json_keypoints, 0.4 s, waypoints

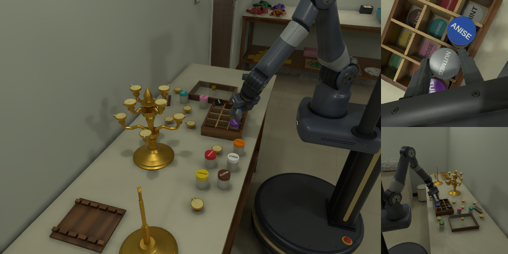R 434 144 93, 30 -36 -88, -76 -64 0, 41. Base. Camera 321 1194 729, 24 -79 -57, -96 -30 0
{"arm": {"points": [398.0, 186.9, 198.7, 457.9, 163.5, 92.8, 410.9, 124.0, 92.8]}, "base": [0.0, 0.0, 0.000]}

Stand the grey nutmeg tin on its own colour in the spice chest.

{"arm": {"points": [397.3, 187.2, 177.1, 453.8, 161.1, 71.2, 413.7, 127.2, 71.1]}, "base": [0.0, -0.1, 0.000]}
